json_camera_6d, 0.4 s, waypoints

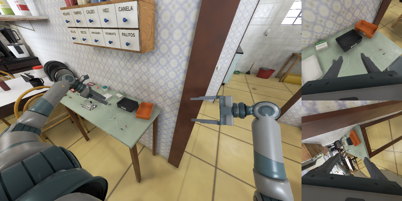R 230 48 555, -80 3 60, 4 100 0, 101. L -353 0 796, 59 47 66, 49 44 -75, 74. Camera 1400, 0 -81 -59
{"right": {"position": [0.230, 0.048, 0.555], "rotation": [0.603, -0.025, 0.797, 0.041, 0.999, 0.000], "gripper": 0.101}, "left": {"position": [-0.353, 0.000, 0.796], "rotation": [0.642, -0.766, -0.028, 0.494, 0.441, -0.749], "gripper": 0.074}}

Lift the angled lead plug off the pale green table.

{"right": {"position": [0.202, 0.046, 0.571], "rotation": [0.610, -0.236, 0.757, 0.206, 0.969, 0.136], "gripper": 0.098}, "left": {"position": [-0.370, -0.014, 0.856], "rotation": [0.756, -0.651, 0.068, 0.486, 0.488, -0.725], "gripper": 0.068}}
